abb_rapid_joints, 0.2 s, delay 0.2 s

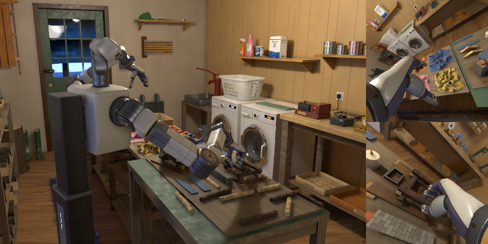R joints 42 39 -43 94 26 -77 51, 636 -269 81, 1 0 -100, 97 -25 1, 13, tips 15 31 124, 24 60 125, 6 60 125, -10 42 56, -22 42 51. L joints 107 76 -68 110 -94 93 -147, 480 380 436, 0 0 -100, -100 0 0, 96, tips 15 12 123, 21 -106 124, 4 -106 125, -13 -107 122, -28 -104 102. Torso joints 753. Base. Camera -593 -1330 685, 62 75 -23, 77 -64 0
T_ROB_R: MoveAbsJ [41.9,38.8,-42.8,93.7,26.0,-77.4,50.5], vmax, fine, tool0;
T_ROB_R: g_MoveTo 13.3;
T_ROB_R: Set_thumb [15.2,31.4,123.8];
T_ROB_R: Set_index [23.9,59.6,125.2];
T_ROB_R: Set_middle [5.8,59.8,125.1];
T_ROB_R: Set_ring [-10.3,42.1,56.4];
T_ROB_R: Set_little [-21.6,41.5,51.2];
T_ROB_L: MoveAbsJ [106.6,76.3,-68.3,110.0,-93.8,93.3,-147.2], vmax, fine, tool0;
T_ROB_L: g_MoveTo 96.0;
T_ROB_L: Set_thumb [15.1,12.0,123.1];
T_ROB_L: Set_index [21.1,-105.6,124.2];
T_ROB_L: Set_middle [4.0,-106.2,125.3];
T_ROB_L: Set_ring [-12.6,-106.9,121.5];
T_ROB_L: Set_little [-28.2,-104.4,102.2];
Set_torso [753.2];
Set_base [0.0,0.0,0.0];

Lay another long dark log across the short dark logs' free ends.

T_ROB_R: MoveAbsJ [40.9,38.7,-42.9,93.5,24.6,-76.2,51.4], vmax, fine, tool0;
T_ROB_R: g_MoveTo 0.0;
T_ROB_R: Set_thumb [16.4,43.9,119.9];
T_ROB_R: Set_index [22.8,53.5,123.1];
T_ROB_R: Set_middle [5.9,53.5,122.6];
T_ROB_R: Set_ring [-10.6,42.3,56.3];
T_ROB_R: Set_little [-21.1,41.5,51.0];
Set_base [0.0,0.1,0.0];
